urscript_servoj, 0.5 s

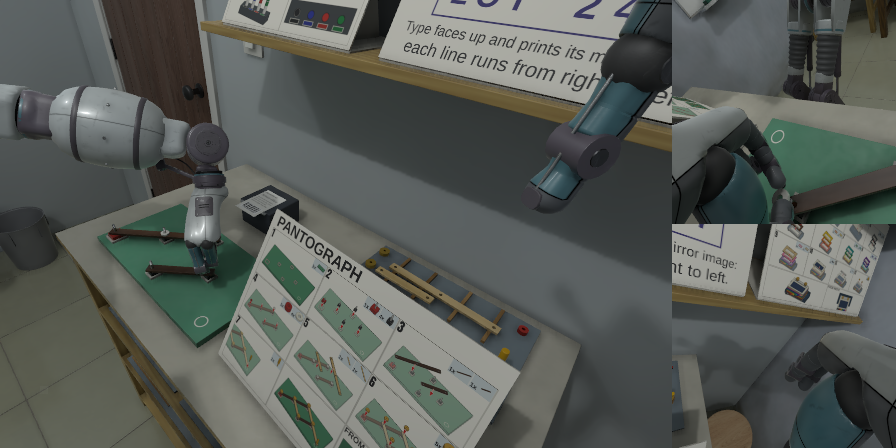R joints 149 38 -81 117 -92 115 -78, 590 -99 522, 0 -1 -100, 87 -50 0, 119, tips 21 -14 152, 30 130 154, 6 130 155. L joints 108 90 -96 109 118 -80 -100, 462 503 62, 2 8 -100, 39 92 8, 4, tips 24 -39 133, 27 -73 135, 9 -54 81. Torso joints 435. Base. Camera 334 -136 609, 48 66 -58, 83 -56 6
servoj([2.5959, 0.6664, -1.4176, 2.0367, -1.5986, 2.0068, -1.3616]) # right
rq_move(0) # right
set_thumb([0.021, -0.014, 0.152]) # right
set_index([0.030, 0.130, 0.154]) # right
set_middle([0.006, 0.130, 0.155]) # right
servoj([1.8794, 1.5723, -1.6694, 1.8974, 2.0526, -1.3954, -1.7532]) # left
rq_move(246) # left
set_thumb([0.024, -0.039, 0.133]) # left
set_index([0.027, -0.073, 0.135]) # left
set_middle([0.009, -0.054, 0.081]) # left
set_torso([0.435])
set_base([0.000, 0.000, 0.0000])

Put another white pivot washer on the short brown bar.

servoj([1.8614, 1.5830, -1.6705, 1.9644, 1.9315, -1.3357, -1.6892]) # left
rq_move(254) # left
set_thumb([0.024, -0.042, 0.132]) # left
set_index([0.027, -0.071, 0.133]) # left
set_base([0.000, 0.000, 0.0001])
